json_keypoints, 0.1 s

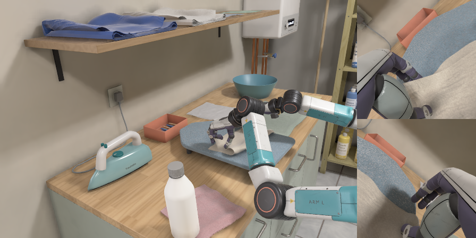R 788 -24 936, 40 14 -91, 85 31 42, 38, tips 15 20 122, 21 74 123, 4 72 123, -13 74 120, -28 75 108. L 720 176 930, 13 5 -99, -93 -34 -14, 40, tips 15 -20 122, 24 -75 123, 6 -74 123, -9 -31 77, -18 -32 67. Camera -93 780 1459, 82 -43 -39, -48 -87 -5
{"right": {"points": [740.5, -40.8, 1045.1, 763.7, -32.6, 924.1, 813.0, -14.8, 948.6], "thumb": [15.1, 20.1, 122.1], "index": [21.1, 74.1, 123.2], "middle": [3.5, 71.8, 123.1], "ring": [-13.2, 74.2, 119.6], "little": [-28.1, 75.1, 107.6]}, "left": {"points": [703.7, 169.6, 1048.9, 691.6, 165.5, 925.9, 747.5, 185.7, 934.3], "thumb": [15.0, -19.5, 122.1], "index": [23.7, -75.2, 122.9], "middle": [6.2, -73.9, 122.8], "ring": [-8.7, -31.0, 77.2], "little": [-17.5, -31.7, 67.4]}}

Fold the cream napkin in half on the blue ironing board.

{"right": {"points": [740.4, -40.1, 1047.2, 762.8, -32.2, 925.8, 813.7, -13.8, 951.2], "thumb": [15.1, 19.5, 122.2], "index": [21.1, 74.8, 123.1], "middle": [3.8, 75.3, 122.9], "ring": [-13.2, 74.9, 119.5], "little": [-28.0, 77.1, 107.1]}, "left": {"points": [704.7, 170.5, 1052.6, 692.2, 166.1, 929.4, 749.0, 186.7, 938.1], "thumb": [14.9, -19.7, 121.8], "index": [24.0, -75.2, 122.9], "middle": [6.5, -75.2, 122.8], "ring": [-9.2, -31.4, 78.1], "little": [-17.5, -32.4, 71.0]}}
